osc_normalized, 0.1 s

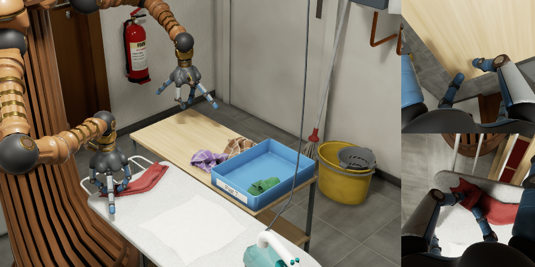R 359 -168 907, -2 3 -100, 87 48 0, 30, tips 0 -25 179, 146 0 158, 0 25 179, -144 0 160. L 417 412 979, 0 0 -100, -15 -99 0, 34, tips 0 27 179, 146 0 157, 0 -27 179, -146 0 158. Base. Camera 1269 -1575 2124, -32 80 -52, 93 36 -2

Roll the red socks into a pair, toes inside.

[-0.003, 0.000, 0.011, 0.000, 0.000, 0.000, 0.69, 0.000, 0.000, 0.000, 0.000, 0.000, 0.000, 0.000, 0.000, 0.000, 0.000, 0.000, 0.000, 0.000, 0.000, 0.000, 0.000, 0.000, 0.000, 0.65, 0.000, 0.000, 0.000, 0.000, 0.000, 0.000, 0.000, 0.000, 0.000, 0.000, 0.000, 0.000, 0.000, 0.000, 0.000]
